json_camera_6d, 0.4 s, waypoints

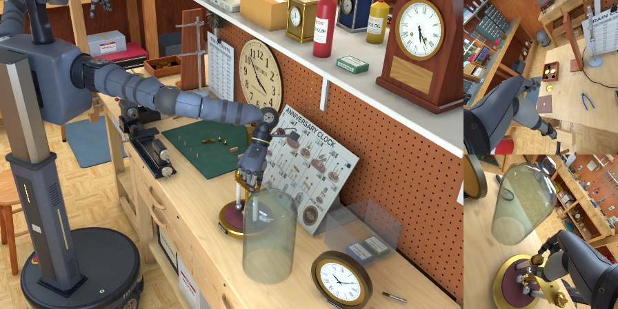R 76 105 1565, 0 84 54, -46 48 -75, 16, tips 15 25 125, 15 67 125, 6 44 64, -10 42 57, -22 42 51. L -584 -637 2200, 0 84 54, -48 47 -74, 96, tips 15 12 123, 21 -106 124, 4 -106 125, -13 -107 122, -28 -104 102. Base. Camera 1111, 0 -84 -54
{"right": {"position": [0.076, 0.105, 1.565], "rotation": [0.887, 0.253, -0.386, -0.461, 0.479, -0.747], "gripper": 0.016, "thumb": [0.015, 0.025, 0.125], "index": [0.015, 0.067, 0.125], "middle": [0.006, 0.044, 0.064], "ring": [-0.010, 0.042, 0.057], "little": [-0.022, 0.042, 0.051]}, "left": {"position": [-0.584, -0.637, 2.200], "rotation": [0.879, 0.260, -0.399, -0.476, 0.473, -0.741], "gripper": 0.096, "thumb": [0.015, 0.012, 0.123], "index": [0.021, -0.106, 0.124], "middle": [0.004, -0.106, 0.125], "ring": [-0.013, -0.107, 0.122], "little": [-0.028, -0.104, 0.102]}, "base": [0.000, 0.000, 0.000]}

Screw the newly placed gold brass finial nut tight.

{"right": {"position": [0.076, 0.105, 1.565], "rotation": [0.996, -0.048, 0.072, 0.086, 0.539, -0.838], "gripper": 0.015, "thumb": [0.015, 0.025, 0.125], "index": [0.015, 0.068, 0.125], "middle": [0.006, 0.044, 0.070], "ring": [-0.010, 0.041, 0.062], "little": [-0.022, 0.039, 0.058]}, "left": {"position": [-0.584, -0.637, 2.200], "rotation": [0.879, 0.260, -0.399, -0.476, 0.473, -0.741], "gripper": 0.096, "thumb": [0.015, 0.012, 0.123], "index": [0.021, -0.106, 0.124], "middle": [0.004, -0.106, 0.125], "ring": [-0.013, -0.107, 0.122], "little": [-0.028, -0.104, 0.102]}, "base": [0.000, 0.000, 0.000]}
